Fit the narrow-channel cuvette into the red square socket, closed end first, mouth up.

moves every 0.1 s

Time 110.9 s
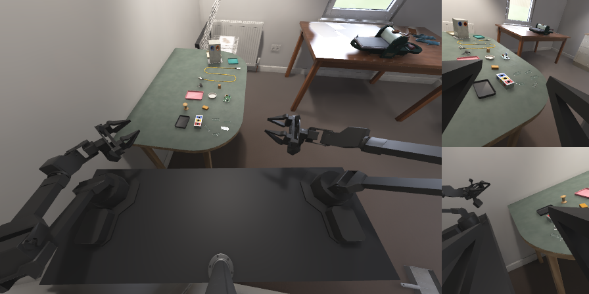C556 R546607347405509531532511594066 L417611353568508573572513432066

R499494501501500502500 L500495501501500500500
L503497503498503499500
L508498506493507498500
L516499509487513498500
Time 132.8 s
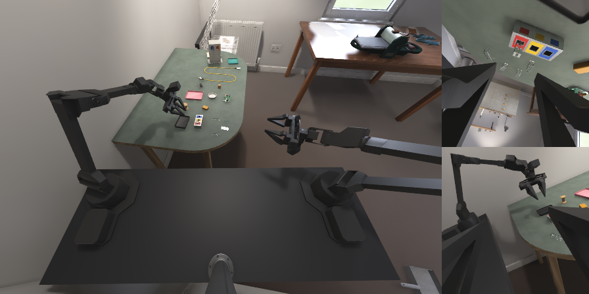C556 R546607347405508531532511594066 L454644408566575494505503600040

hold
L500478507
hold
hold
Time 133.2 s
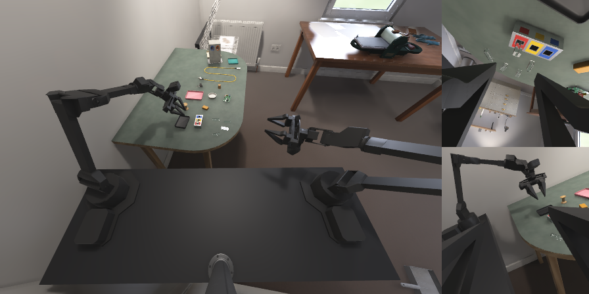C556 R546607347405508531532511594066 L454644408566575494505503600040

hold
hold
hold
hold
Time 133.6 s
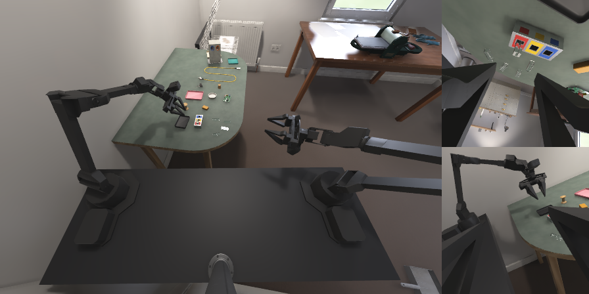C556 R546607347405508531532511594066 L454643408566575494505503600040

done
